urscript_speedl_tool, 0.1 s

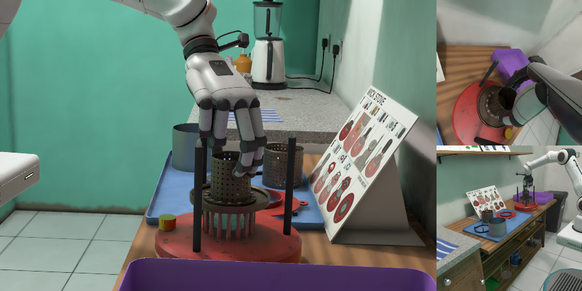R 32 299 1112, 0 100 0, 49 0 -87, 72, tips 22 18 177, 34 112 178, 9 111 178, -14 61 79, -31 59 72. Camera 492, 1 24 97, 100 -3 0

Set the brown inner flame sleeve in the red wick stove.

speedl(in_tool([0.000, 0.000, 0.000, 0.00, 0.00, 0.00]), a=5)
rq_move(92)
set_thumb([0.000, 0.013, 0.000])
set_index([0.000, 0.000, 0.000])
set_middle([0.001, 0.011, 0.000])
set_ring([0.000, 0.000, -0.010])
set_little([-0.010, 0.000, -0.010])
